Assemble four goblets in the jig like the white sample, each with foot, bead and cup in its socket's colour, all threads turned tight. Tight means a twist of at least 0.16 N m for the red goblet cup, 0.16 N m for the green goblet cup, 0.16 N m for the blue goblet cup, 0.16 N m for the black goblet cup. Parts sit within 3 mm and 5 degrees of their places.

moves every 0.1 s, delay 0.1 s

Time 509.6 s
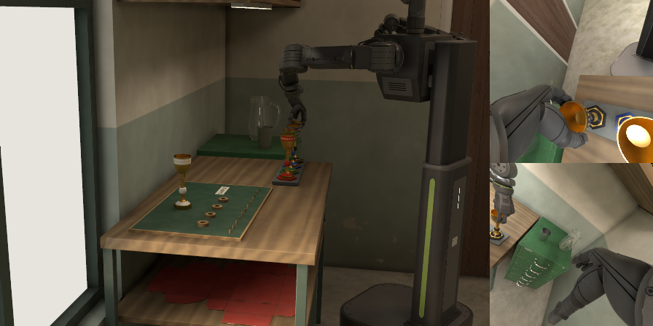C513 R638554967500600500410500543081t513490603i518589604m503590605r489590602l476588586e730532946 L556615907474594479428466440050t513491604i520429605m505428606r492466549l482466544e549542834

Lt499483498i499511499m500510498r499499499
Lt500481498
Ll500499499
Lt499482498r500499499
hold
L499500498499501500500
L500500498499508500500
L500500498499516501500
L500499498500523501500e504501509
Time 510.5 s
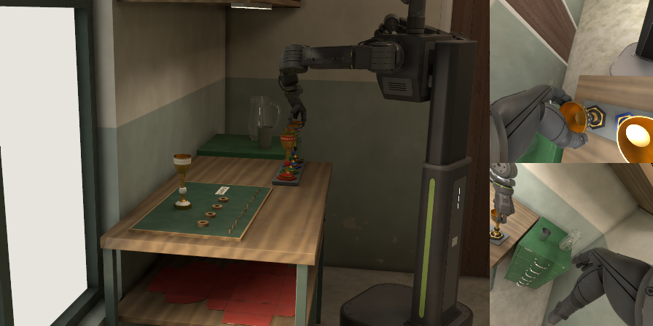C513 R638554967500600500410500543081t513490603i518589604m503590605r489590602l476588586e730532946 L556615907474594479427466441049t513491605i520430605m505429605r492465547l482465542e549543834

L500499497500525501500
L500499497499519500500t494481497m502509499r500499500
L501499497499512500500
hold
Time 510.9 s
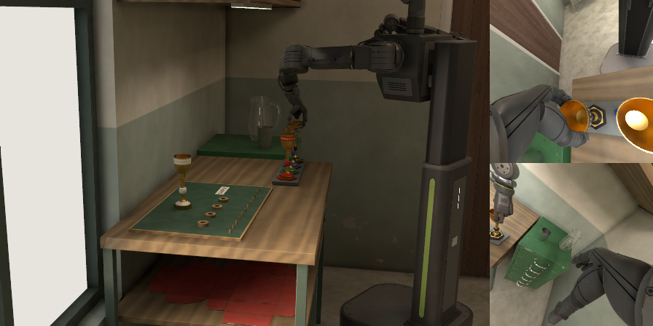C513 R638554967500600500410500544081t513490603i518589604m503590605r489590602l476588586e730532946 L555615907469594486415466459048t515490605i519429605m504430605r492464547l482465542e550543836

Lt494485498m502507499
Lt493486498i500510500m502506499
Lt493487498
L500500497499504501500i500511499
L500500497499509501500
